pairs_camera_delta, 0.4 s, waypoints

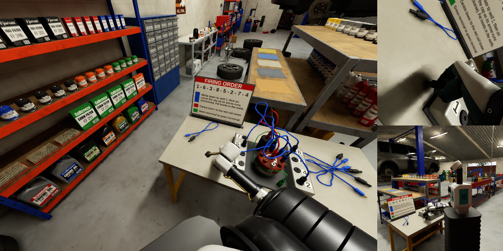R 212 207 787, 19 78 59, 2 -61 79, 7, tips 15 32 123, 16 62 125, 7 45 63, -10 42 57, -22 41 51. Base. Head -30 42. Camera 725, 0 -74 -67

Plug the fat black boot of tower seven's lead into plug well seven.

position x=-18 y=-60 z=-15 rotation rx=+0.6 ry=+2.0 rz=-1.4 grip=-7 thumb thumb_x=+6 thumb_y=+41 thumb_z=-22 index index_x=+9 index_y=-43 index_z=-26 middle middle_x=+0 middle_y=+0 middle_z=+0 ring ring_x=-1 ring_y=+1 ring_z=-1 little little_x=+0 little_y=+1 little_z=-1 | base forward=+0 left=+0 turn_left=+0.0
